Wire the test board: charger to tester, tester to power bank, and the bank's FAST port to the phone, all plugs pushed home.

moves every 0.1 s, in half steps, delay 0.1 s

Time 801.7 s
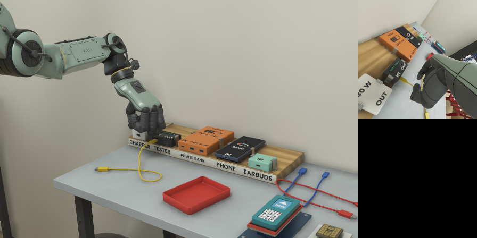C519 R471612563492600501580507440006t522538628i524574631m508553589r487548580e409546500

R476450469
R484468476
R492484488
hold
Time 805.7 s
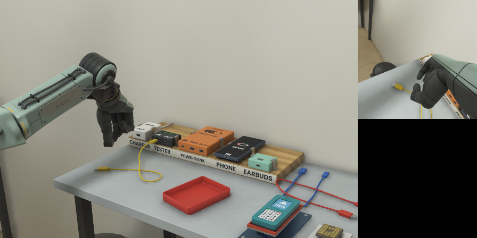C519 R452617549501600500510500599006t522538629i524574631m508553589r487548580e394574458

R495538496499482502500
R498538499500488500500
R500532500
R500524500
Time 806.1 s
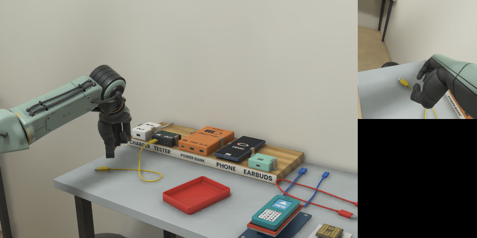C519 R451625548500600499497501600006t522538629i524574631m508553589r487548580e395574459

R498516499
R498508499
hold
hold
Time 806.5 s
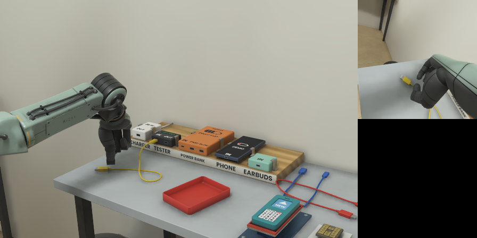C519 R451628548500600500497500600006t522538629i524574631m508553589r487548580e394574459

hold
R499510497502506501500
R497518497502512501500
R497520497500510500500
R498518499
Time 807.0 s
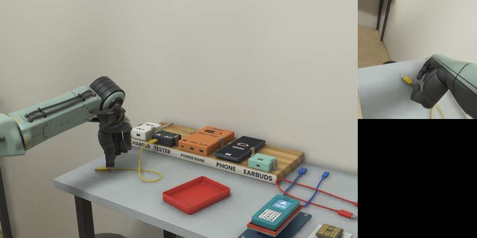C519 R450631548500600500503500600006t522538629i524574631m508553589r487548580e393575457

R500516500500502500500
R500512500
R500510500
R500506500
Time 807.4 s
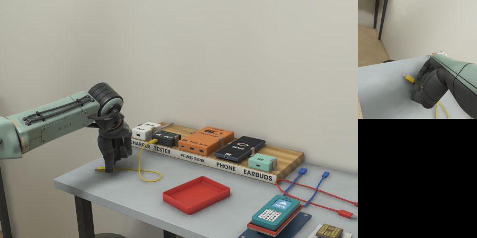C519 R450634548500600500504500600006t522538629i524574631m508553589r487548580e393575457

hold
hold
Rt500503500i500496500
Rt500504500i500495500
Rt500504500i501495500
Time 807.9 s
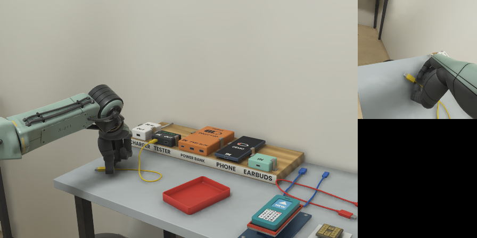C519 R450634548500600500504500600004t522540629i524572631m508553589r487548580e393575457

Rt500503500i501495500
Rt500503500i501495500
Rt500503500i500495500
Rt500504500i500496500
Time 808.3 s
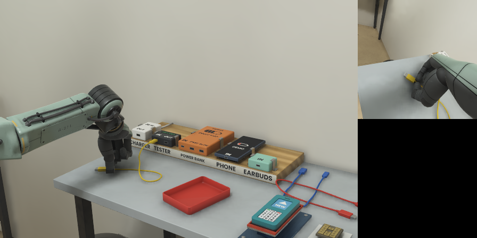C519 R450634548500600500504500600000t522544629i525566631m508553589r487548580e393575457

Rt500504500
R500498500t500504500
R500494500t500504500
R500486500t501503498i501495497r500500499
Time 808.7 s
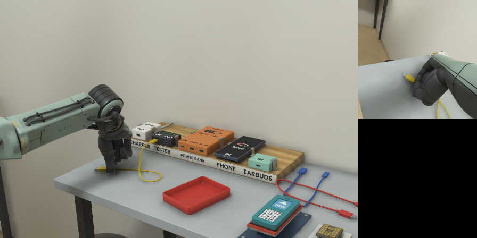C519 R450634548500600500504500600000t522547629i525564632m508553589r487548580e393575457

R500478500t501510494i502489493m500500497r500500497
R498478499t503516490i504483489m500499496r500500496
R500482500t503518489i504481487
R500488500m500500496r500500497
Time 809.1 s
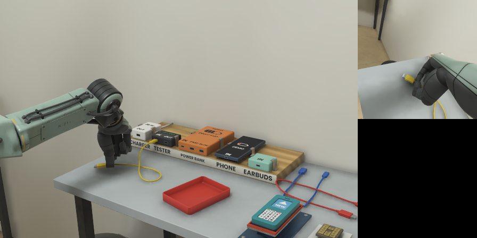C519 R450630548500600500504500600000t522547629i525563632m508552586r487548577e392575457

Rm500500496r500500497
Rm500500496r500500497
Rm500500496r500501497
Rm500500496r500501497
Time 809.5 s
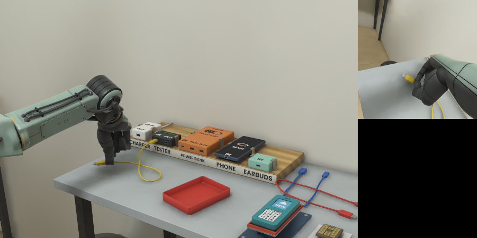C519 R450629548500600500504500600000t522547629i525563632m508552581r487549573e393575457

R500490500
R501474503500504500500m500501497r500501497
R500466504500514500500
R501470509501530503500
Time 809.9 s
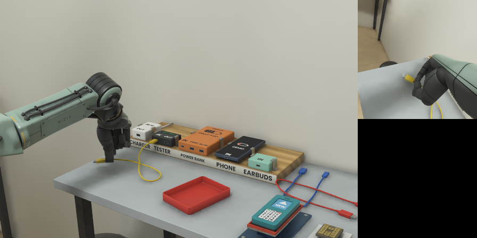C519 R450625548500600500507500600000t522547629i525563632m508553577r486550569e392575457

R501482513501544503500m500501499r500501498
R502492516499552502500
R500498515499554502500
R500500517501554503500
